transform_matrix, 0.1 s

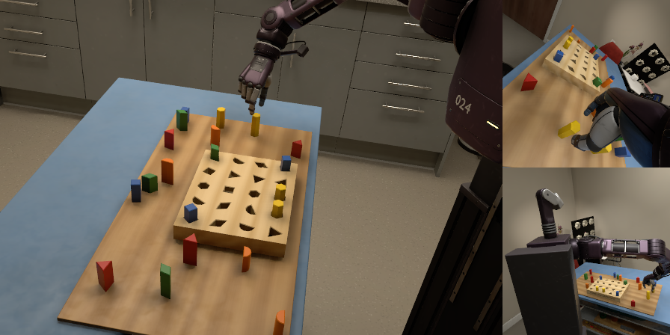R 239 -525 89, 0 0 -100, 74 67 0, 23, tips 12 15 105, 13 64 105, 5 37 62, -9 33 55, -18 33 50. Base. Camera 676 475 675, -33 -75 -58, -93 35 8
matrix: -0.670 0.743 0.001 0.239 0.743 0.670 0.001 -0.525 0.000 0.001 -1.000 0.089; gripper: 0.023; thumb: 0.012 0.015 0.105; index: 0.013 0.064 0.105; middle: 0.005 0.037 0.062; ring: -0.009 0.033 0.055; little: -0.018 0.033 0.050
base: 0.000 0.000 0.000

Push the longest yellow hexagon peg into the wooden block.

matrix: -0.670 0.743 0.000 0.238 0.743 0.670 0.000 -0.525 -0.001 0.000 -1.000 0.088
